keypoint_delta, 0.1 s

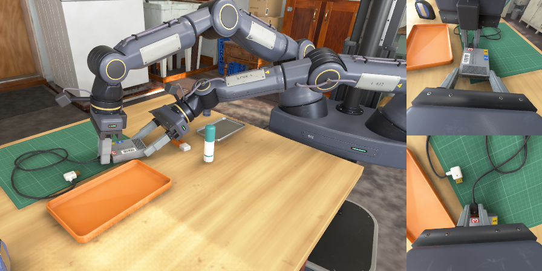R -226 374 579, -15 99 -5, -51 -3 86, 19. L -145 376 647, -74 50 -46, -53 0 85, 70. Camera 395, 2 47 88, 100 -4 0

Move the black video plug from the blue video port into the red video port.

R504501503492500517512501484 L499505498508505493497504510
